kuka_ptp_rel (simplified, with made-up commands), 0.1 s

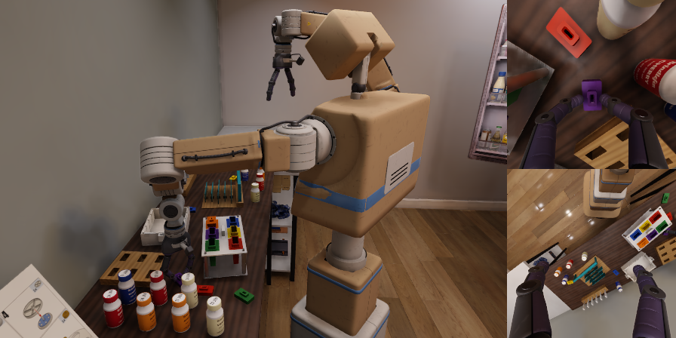R joints 159 -10 -146 67 -67 85 58, 380 -136 513, 2 0 -100, 0 100 0, 126, tips 0 -74 146, 0 74 147. L joints 89 51 -125 95 -54 -3 38, 355 396 26, 0 -1 -100, 8 100 -1, 23, tips 0 20 146, 0 -19 147. Torso joints 608. Base. Camera -380 870 683, 63 -70 -35, -75 -67 -1

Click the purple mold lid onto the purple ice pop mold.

L: GRIP(14.9)
L: SET_thumb({thumb_x 0.0, thumb_y -3.4, thumb_z -0.1})
L: SET_index({index_x 0.0, index_y 4.5, index_z 0.6})
